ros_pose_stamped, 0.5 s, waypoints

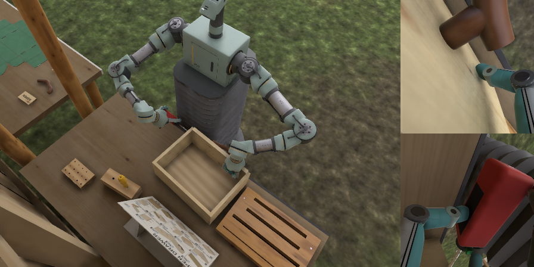R 326 -62 830, -55 4 -83, -82 15 55, 79, tips 0 -5 136, 62 41 148, -44 46 150. L 341 384 821, 0 -1 -100, -100 7 0, 10, tips 0 20 146, 5 -9 140, -4 -9 140. Base. Camera 911 605 2141, -41 -31 -86, -63 78 2
right_pose: {position: {x: 0.3260, y: -0.0618, z: 0.8298}, orientation: {x: 0.618, y: -0.731, z: -0.203, w: 0.207}}
right_gripper: {position: 0.0788}
right_thumb: {thumb_x: 0.0000, thumb_y: -0.0047, thumb_z: 0.1363}
right_index: {index_x: 0.0617, index_y: 0.0409, index_z: 0.1477}
right_middle: {middle_x: -0.0441, middle_y: 0.0457, middle_z: 0.1500}
left_pose: {position: {x: 0.3408, y: 0.3845, z: 0.8207}, orientation: {x: 0.682, y: -0.731, z: 0.001, w: 0.003}}
left_gripper: {position: 0.0104}
left_thumb: {thumb_x: 0.0000, thumb_y: 0.0197, thumb_z: 0.1457}
left_index: {index_x: 0.0052, index_y: -0.0087, index_z: 0.1405}
left_middle: {middle_x: -0.0043, middle_y: -0.0087, middle_z: 0.1400}
base: {forward: 0.0000, left: 0.0000, turn_left: 0.000}

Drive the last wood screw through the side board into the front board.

right_pose: {position: {x: 0.3247, y: -0.0513, z: 0.8317}, orientation: {x: 0.613, y: -0.731, z: -0.208, w: 0.215}}
right_gripper: {position: 0.0639}
right_thumb: {thumb_x: 0.0000, thumb_y: 0.0235, thumb_z: 0.1088}
right_index: {index_x: 0.0394, index_y: 0.0159, index_z: 0.1518}
right_middle: {middle_x: -0.0256, middle_y: 0.0098, middle_z: 0.1496}
left_pose: {position: {x: 0.3404, y: 0.3833, z: 0.8061}, orientation: {x: 0.682, y: -0.731, z: 0.001, w: 0.004}}
left_gripper: {position: 0.0435}
left_thumb: {thumb_x: 0.0000, thumb_y: -0.0245, thumb_z: 0.1098}
left_index: {index_x: -0.0282, index_y: 0.0162, index_z: 0.0986}
left_middle: {middle_x: 0.0284, middle_y: 0.0162, middle_z: 0.0984}
